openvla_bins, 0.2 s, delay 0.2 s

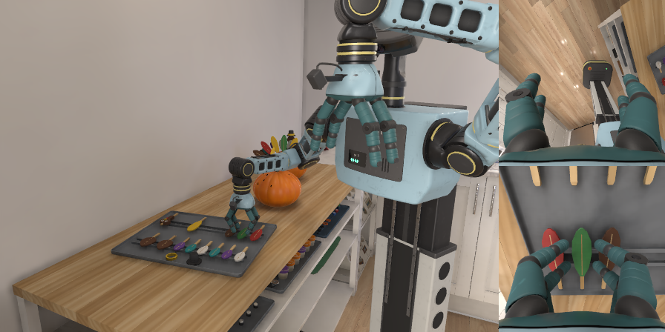R -24 219 1347, 1 97 25, -94 -7 34, 34, tips 19 -25 131, 19 25 131, -19 25 131, -19 -25 131. L 165 -28 618, 1 97 25, -53 -21 82, 112, tips 19 66 131, 19 -66 131, -19 -66 131, -19 66 131. Base. Camera 587, -1 -97 -25

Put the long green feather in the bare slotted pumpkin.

128 130 128 128 128 128 78 128 128 128 128 128 128 128 128 128 128 128 128 128 128 128 128 128 128 255 128 128 128 128 128 128 128 128 128 128 128 128 128 128 128
